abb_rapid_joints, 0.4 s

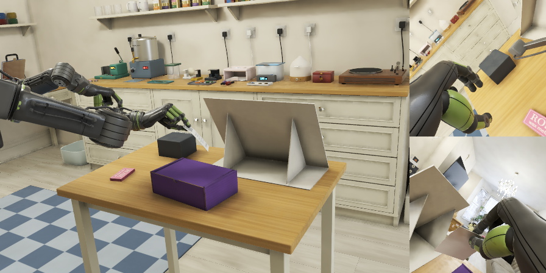R joints 62 11 -85 72 -25 -109 100, 635 -165 1000, 56 -60 -58, 39 -43 82, 0, tips 15 40 123, 17 51 125, 6 45 66, -10 41 58, -22 41 53. L joints 62 41 -65 119 28 -86 66, 525 135 1021, 22 0 -98, -98 0 -22, 47, tips 15 -16 124, 23 -78 125, 6 -78 126, -9 -40 66, -21 -39 60. Torso joints 473. Base. Camera -100 -1158 1335, 60 74 -29, 76 -65 -8
T_ROB_R: MoveAbsJ [62.2,10.9,-85.4,71.7,-24.6,-109.1,99.6], vmax, fine, tool0;
T_ROB_R: g_MoveTo 0.0;
T_ROB_R: Set_thumb [15.0,39.6,123.4];
T_ROB_R: Set_index [16.7,51.2,125.1];
T_ROB_R: Set_middle [6.3,44.6,65.5];
T_ROB_R: Set_ring [-9.6,41.5,58.1];
T_ROB_R: Set_little [-21.8,41.1,52.5];
T_ROB_L: MoveAbsJ [62.3,40.8,-65.0,118.6,28.0,-85.7,66.3], vmax, fine, tool0;
T_ROB_L: g_MoveTo 46.8;
T_ROB_L: Set_thumb [15.0,-16.0,124.3];
T_ROB_L: Set_index [23.5,-77.9,125.3];
T_ROB_L: Set_middle [6.1,-77.8,125.7];
T_ROB_L: Set_ring [-9.5,-39.9,65.9];
T_ROB_L: Set_little [-20.9,-39.2,59.6];
Set_torso [472.7];
Set_base [0.0,0.0,0.0];

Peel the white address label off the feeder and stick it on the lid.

T_ROB_R: MoveAbsJ [62.3,10.7,-85.6,72.1,-24.8,-109.7,99.3], vmax, fine, tool0;
T_ROB_R: Set_thumb [15.2,44.2,121.8];
T_ROB_R: Set_index [17.2,46.2,123.3];
T_ROB_R: Set_middle [6.3,44.7,65.5];
T_ROB_R: Set_ring [-9.7,41.2,58.3];
T_ROB_R: Set_little [-21.4,40.7,52.7];
T_ROB_L: MoveAbsJ [62.1,41.5,-64.8,119.4,28.1,-85.6,66.5], vmax, fine, tool0;
T_ROB_L: g_MoveTo 47.1;
T_ROB_L: Set_thumb [14.5,-16.6,124.3];
T_ROB_L: Set_index [23.5,-78.1,125.3];
T_ROB_L: Set_middle [6.2,-78.1,125.3];
T_ROB_L: Set_ring [-9.5,-39.8,65.8];
T_ROB_L: Set_little [-20.7,-39.2,59.7];
Set_base [38.8,-99.5,-1.6];
